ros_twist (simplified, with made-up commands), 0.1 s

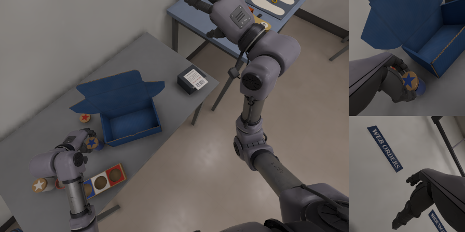R 574 -215 472, 85 20 -48, 34 48 81, 96, tips 15 -12 123, 26 105 124, 5 106 125, -16 106 122, -40 102 103. L 459 301 74, 0 0 -100, -96 26 0, 51, tips 15 -14 124, 23 -80 125, 5 -79 125, -12 -43 56, -28 -40 51. Base. Camera 213 -18 758, 34 -11 -93, -31 -95 0

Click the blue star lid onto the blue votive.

right_twist: {linear: {x: 0.000, y: 0.000, z: 0.000}, angular: {x: 0.00, y: 0.00, z: 0.00}}
right_gripper: {position: 0.096}
right_thumb: {thumb_x: 0.000, thumb_y: 0.000, thumb_z: 0.000}
right_index: {index_x: 0.000, index_y: 0.000, index_z: 0.000}
right_middle: {middle_x: 0.000, middle_y: 0.000, middle_z: 0.000}
right_ring: {ring_x: 0.000, ring_y: 0.000, ring_z: 0.000}
right_little: {little_x: 0.000, little_y: 0.000, little_z: 0.000}
left_twist: {linear: {x: 0.001, y: 0.007, z: -0.009}, angular: {x: 0.00, y: 0.00, z: 0.00}}
left_gripper: {position: 0.052}
left_thumb: {thumb_x: 0.000, thumb_y: 0.000, thumb_z: 0.000}
left_index: {index_x: 0.000, index_y: 0.000, index_z: 0.000}
left_middle: {middle_x: 0.000, middle_y: 0.000, middle_z: 0.000}
left_ring: {ring_x: 0.000, ring_y: 0.000, ring_z: 0.000}
left_little: {little_x: 0.000, little_y: 0.000, little_z: 0.000}
cmd_vel: {linear: {x: 0.000, y: 0.000}, angular: {z: 0.00}}
